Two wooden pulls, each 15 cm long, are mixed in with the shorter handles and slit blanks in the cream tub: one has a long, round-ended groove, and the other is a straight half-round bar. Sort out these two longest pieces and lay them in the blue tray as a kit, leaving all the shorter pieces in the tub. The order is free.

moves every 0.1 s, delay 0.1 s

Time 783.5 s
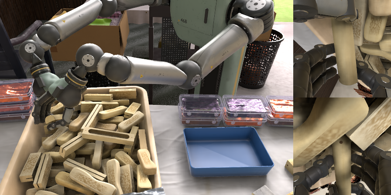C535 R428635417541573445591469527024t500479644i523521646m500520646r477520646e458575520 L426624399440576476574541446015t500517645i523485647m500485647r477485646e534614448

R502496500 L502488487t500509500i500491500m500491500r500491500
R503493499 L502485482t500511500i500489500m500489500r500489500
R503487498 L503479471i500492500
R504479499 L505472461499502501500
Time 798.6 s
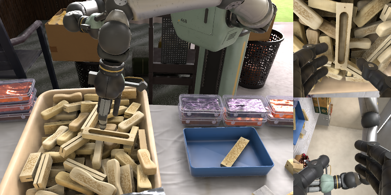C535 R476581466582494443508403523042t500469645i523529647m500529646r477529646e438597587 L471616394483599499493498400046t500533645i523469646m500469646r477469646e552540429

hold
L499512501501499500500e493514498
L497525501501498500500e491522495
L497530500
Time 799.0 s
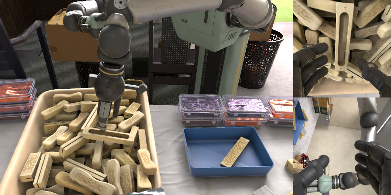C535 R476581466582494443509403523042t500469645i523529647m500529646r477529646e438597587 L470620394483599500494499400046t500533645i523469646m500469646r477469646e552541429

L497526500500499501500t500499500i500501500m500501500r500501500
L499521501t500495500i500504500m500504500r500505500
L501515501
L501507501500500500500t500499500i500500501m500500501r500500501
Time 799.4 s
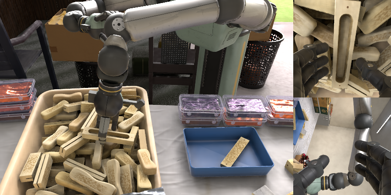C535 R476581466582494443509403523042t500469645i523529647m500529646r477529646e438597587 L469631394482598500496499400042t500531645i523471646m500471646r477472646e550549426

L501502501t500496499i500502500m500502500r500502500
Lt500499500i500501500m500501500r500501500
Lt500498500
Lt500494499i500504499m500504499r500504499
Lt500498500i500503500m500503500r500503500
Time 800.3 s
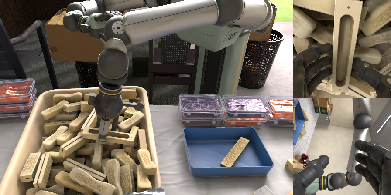C535 R476581466582494443509403523042t500469645i523529647m500529646r477529646e438597587 L468632394483598500496499400030t500524644i523477647m500476646r477477647e550550426

Lt500497499i500502499m500501499r500502499
Lt500490497i500503499m500503499r500504499
Lt500484495i500505498m500505498r500507498
L501498501t500484495i500506498m500506498r500508498
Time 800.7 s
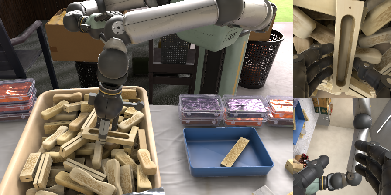C535 R476581466582494443509403523042t500469645i523529647m500529646r477529646e438597587 L468632394483598500496499400028t500524645i523479646m500478646r477478646e550550426

L502492501i500508498m500507498r500509498
L502484501m500508498
L502476501
L502471501
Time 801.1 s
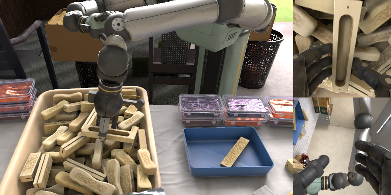C535 R476581466582494443508403523042t500469645i523529647m500529646r477529646e438597587 L469629394483598500496499400026t500522644i523479647m500478646r477478647e550548426

L503471501
L503474500
L503485500
hold
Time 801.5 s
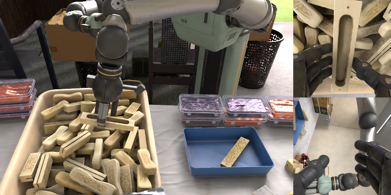C535 R476581466582494443509403523042t500469645i523529647m500529646r477529646e438597587 L469618394483598500496499400026t500522644i523479647m500479646r477479647e550543429

hold
hold
hold
hold
L502500502
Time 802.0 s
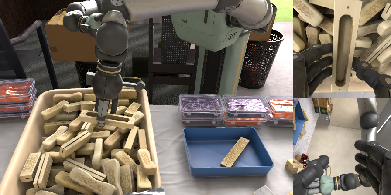C535 R476581466582494443508403523042t500469645i523529647m500529646r477529646e438597587 L469616394483598500496499400026t500522644i523479647m500479646r477479647e550542430

hold
hold
hold
L517499501500496499500
L534499502500492498500
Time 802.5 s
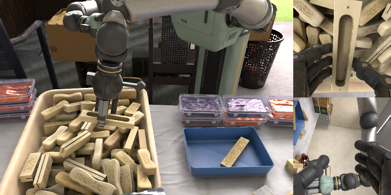C535 R476581466582494443509403523042t500469645i523529647m500529646r477529646e438597587 L469617394483598500496499400026t500522644i523479647m500479646r477479647e550542430

L547499502501490498500
L552499502501488497500
L553500502501488497500
L552500503501488497500e542494488
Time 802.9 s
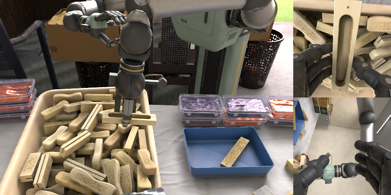C535 R477581466582494443509403523042t500469645i523529647m500529646r477529646e438597587 L487617395486599497510499401026t500522644i523479647m500479646r477479647e568539420

L552499503501488497500e540489494
L552499504501488496500e538492496
L553499504502488496500e538498495
L552501503502488496500e538498497
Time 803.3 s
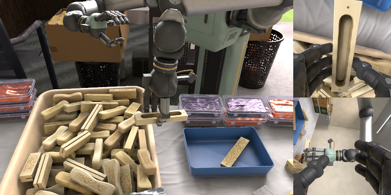C535 R476581466582494443509403523042t500469645i523529647m500529646r477529646e438598587 L509617395491600496528499404026t500522644i523479647m500479646r477479647e588536416

L552505502501488496500e537497500
L551509503501488496500e536503499
L548517503501488496500e533512496
L543525502501488497500e528517495
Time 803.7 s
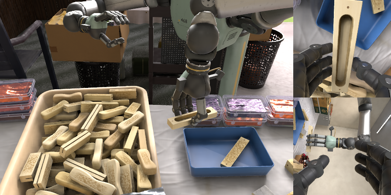C535 R477581466582494443509403523042t500469645i523529647m500529646r477529646e438597587 L532619396497600496545498411026t500522644i523479647m500479646r477479647e606536415

L535535502501490497500
L526542502500493498500
L515543501
L508540501500499499500
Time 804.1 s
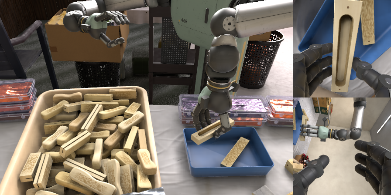C535 R477581466582494443509403523042t500469645i523529647m500529646r477529646e438598587 L547634397501600497557497418026t500522644i523479647m500479646r477479647e617545412

L503534501
L501528501
L500521501
L501514501e497511496
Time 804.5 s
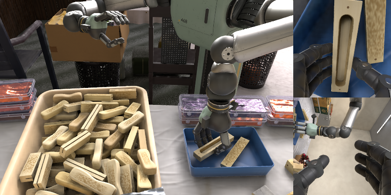C535 R477581466582494443509403523042t500469645i523529647m500529646r477529646e438597587 L549649397502600497558497419026t500522644i523479647m500479646r477479647e616552410

L500507501
hold
L500499501
hold
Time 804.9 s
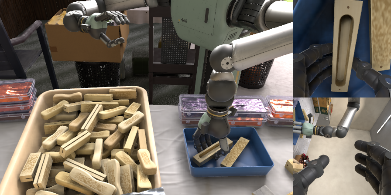C535 R477581466582494443509403523042t500469645i523529647m500529646r477529646e438597587 L549654397502600497558497419026t500522644i523479646m500479646r477479647e616555409

Lt500490497i500506499m500505499r500507498
Lt500496499i500502499m500502499r500502499
Lt500501500i500499500m500499500r500499500
hold
Lt500501500i500499500m500499500r500499500
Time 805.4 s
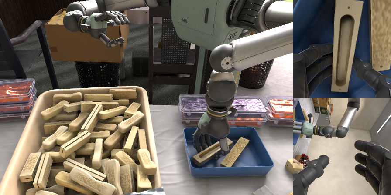C535 R477581466582494443509403523042t500469645i523529647m500529646r477529646e438597587 L549654397502600497558497419029t500524645i523478646m500478646r477478647e616555409

Li500499500m500499500r500499500
Lt500502500i500496500m500497500r500497500
Lt500504499i500494500m500496500r500495500
Li500494500r500495500
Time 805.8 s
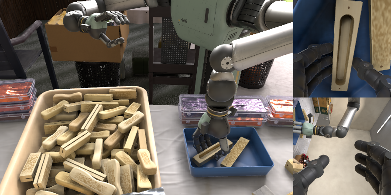C535 R477581466582494443509403523042t500469645i523529647m500529646r477529646e438597587 L549654397502600497558497419032t500525645i523476646m500476647r477476647e616555409

Lt500502500i500495500r500497500
Lr500499500
hold
L500498501
hold
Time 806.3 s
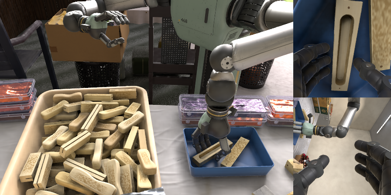C535 R477581466582494443509403523042t500469645i523529647m500529646r477529646e438597587 L549653397502600497558497419037t500528645i523471646m500473647r477472647e616555409

L500496501i500501500
L501485501t500501500i500502500
L501471501
L500457502
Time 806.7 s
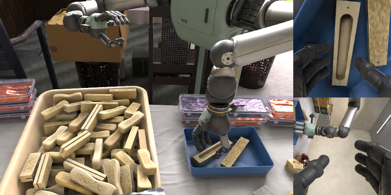C535 R476581466582494443509403523042t500469645i523529647m500529646r477529646e438597587 L549649397502600497558497419037t500528645i523472646m500473647r477472647e617554409

L500448502m500499500e503481507
L500445502e500472511
L500446501e498467513
L500450501e496468514
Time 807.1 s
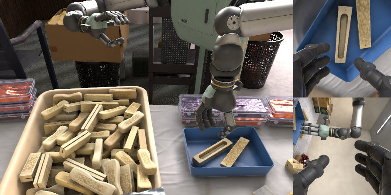C535 R477581466582494443509403523042t500469645i523529647m500529646r477529646e438598587 L549627397501600497558497419039t500529645i523472646m500473647r477472647e619546413

L500459501e495472513
L500476501e496482509
L500492501500500500500
hold
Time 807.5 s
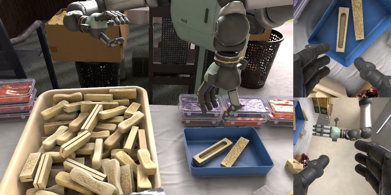C535 R477581466582494443509403523042t500469645i523529647m500529646r477529646e438597587 L549613397501600497558497419039t500529645i523473646m500472647r477472647e619534418

hold
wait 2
L500499501
L499499501
hold
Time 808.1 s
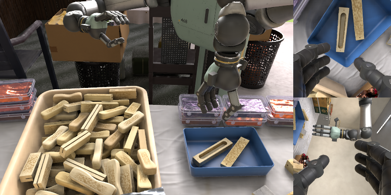C535 R477581466582494443509403523042t500469645i523529647m500529646r477529646e438598587 L549614397501600497558497419039t500529645i523473646m500472647r477472647e619534418

hold
hold
hold
hold
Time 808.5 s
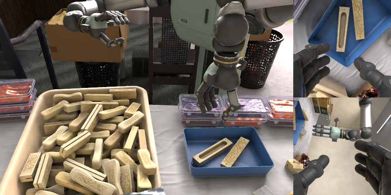C535 R477581466582494443509403523042t500469645i523529647m500529646r477529646e438598587 L548614397501600497558497419039t500529645i523473646m500472647r477472647e618534418

hold
hold
hold
hold
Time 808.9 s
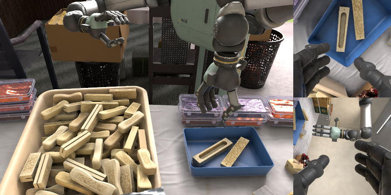C535 R477581466582494443509403523042t500469645i523529647m500529646r477529646e438598587 L548614397501600497558497419039t500529645i523473646m500472647r477472647e618534418

done
